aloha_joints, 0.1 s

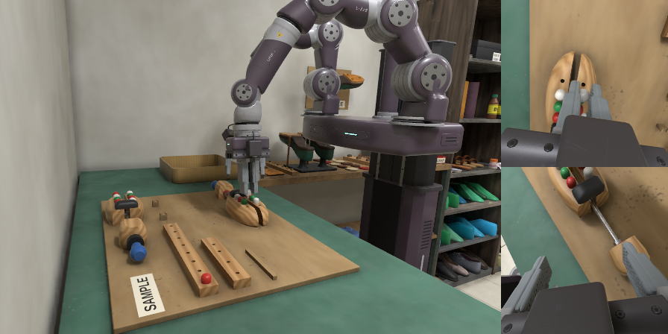R joints 19 -1 85 82 77 41 -157, 364 -140 87, 24 59 -77, 92 -39 -1, 94. L joints -23 35 31 84 -13 34 122, 448 59 97, 0 14 -99, 100 -3 0, 15. Torso joints 786. Base. Camera 778 733 298, -43 -88 -19, -90 44 3
[-0.393, 0.608, 0.539, 1.457, -0.227, 0.601, 2.130, 0.15, 0.323, -0.022, 1.477, 1.428, 1.338, 0.716, -2.733, 1.00, 0.786, 0.000, 0.000, 0.000]

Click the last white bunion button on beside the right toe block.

[-0.390, 0.624, 0.544, 1.448, -0.231, 0.589, 2.131, 0.00, 0.323, -0.021, 1.477, 1.428, 1.338, 0.716, -2.733, 1.00, 0.786, 0.000, 0.000, 0.000]
